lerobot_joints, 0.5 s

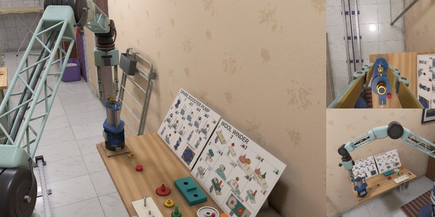R joints -13 54 59 0 67 162, 1004 226 292, 0 0 -100, 52 -86 0, 45. Torso joints 156. Base. Camera -425 -557 913, 87 29 -40, 32 -95 0
{"j1.pos": -13.1, "j2.pos": 53.7, "j3.pos": 59.3, "j4.pos": -0.2, "j5.pos": 67.1, "j6.pos": 162.1, "grip.pos": 26, "t1.pos": 156.3, "forward.pos": 0.0, "left.pos": 0.0, "turn_left.pos": 0.0}

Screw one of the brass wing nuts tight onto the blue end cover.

{"j1.pos": -13.2, "j2.pos": 53.7, "j3.pos": 59.4, "j4.pos": -0.3, "j5.pos": 66.9, "j6.pos": 115.3, "grip.pos": 26, "t1.pos": 156.2, "forward.pos": 0.0, "left.pos": 0.0, "turn_left.pos": 0.0}
